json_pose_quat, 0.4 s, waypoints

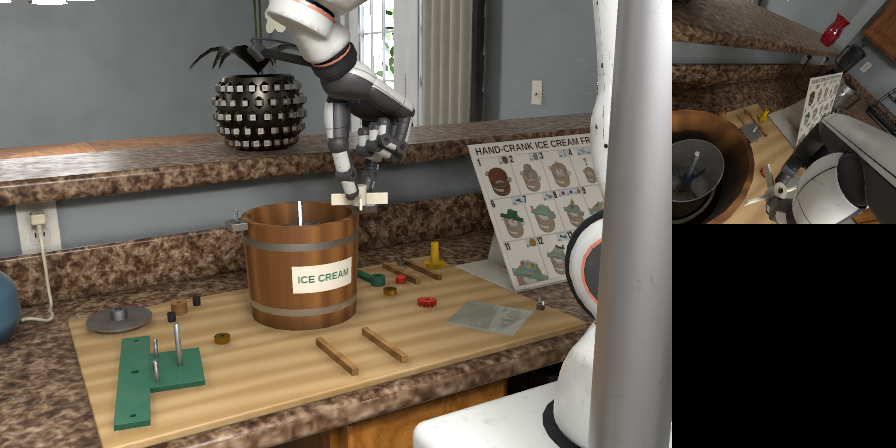R 545 45 247, 0 1 -100, 39 -92 -1, 6, tips 22 47 176, 23 83 178, 9 64 89, -15 60 80, -31 59 72. Base. Camera -346 516 430, 88 -42 -24, -44 -90 -3
{"arm": {"position": [0.545, 0.045, 0.247], "rotation": [0.004, -0.980, -0.200, -0.001], "gripper": 0.006, "thumb": [0.022, 0.047, 0.176], "index": [0.023, 0.083, 0.178], "middle": [0.009, 0.064, 0.089], "ring": [-0.015, 0.060, 0.080], "little": [-0.031, 0.059, 0.072]}, "base": [0.000, 0.000, 0.000]}

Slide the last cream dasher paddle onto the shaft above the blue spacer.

{"arm": {"position": [0.608, 0.073, 0.277], "rotation": [0.002, -0.943, -0.333, -0.004], "gripper": 0.000, "thumb": [0.023, 0.059, 0.173], "index": [0.025, 0.071, 0.174], "middle": [0.009, 0.063, 0.089], "little": [-0.030, 0.059, 0.072]}}
